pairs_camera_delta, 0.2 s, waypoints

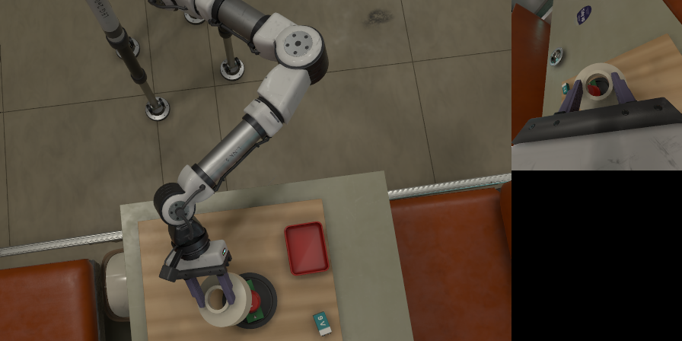R -79 252 1095, 30 86 41, -93 18 32, 52. Camera 2121, 0 -18 -98

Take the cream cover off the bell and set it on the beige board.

position x=-64 y=-1 z=+36 rotation rx=+1.9 ry=-16.4 rz=+1.2 grip=-11
